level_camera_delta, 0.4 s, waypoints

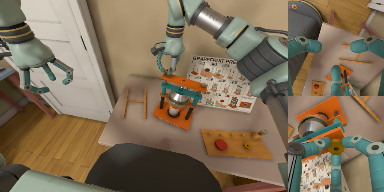R 108 300 433, 0 100 -1, -12 1 99, 22, tips 0 -19 146, 17 10 146, -17 10 146. L -301 261 294, 0 100 1, -63 0 78, 50, tips 0 33 133, 28 -16 134, -28 -16 134. Base. Camera 600, 0 73 68, 100 0 0

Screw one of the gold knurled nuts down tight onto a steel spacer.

R500499500500500500501t500499500i501501500m499501500 L500500500500500500501t500500500i500500500m500500500 B500500500
